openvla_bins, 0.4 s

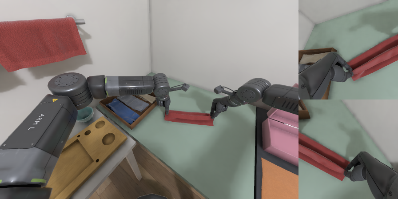R 344 88 540, -15 87 46, 14 -44 88, 0, tips 15 39 125, 16 53 126, 6 45 63, -10 43 56, -22 42 51. L 101 68 575, 14 90 42, -14 44 -89, 0, tips 17 -38 125, 19 -53 126, 7 -45 63, -10 -43 56, -22 -42 51. Base. Head 12 32. Camera 1261, -4 -75 -66

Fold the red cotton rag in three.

131 128 142 111 127 130 0 128 128 128 128 128 128 128 128 128 128 128 128 128 128 128 130 128 141 110 127 130 0 128 128 128 128 128 128 128 128 128 128 128 128 128 128 128 128 128 128 128 128
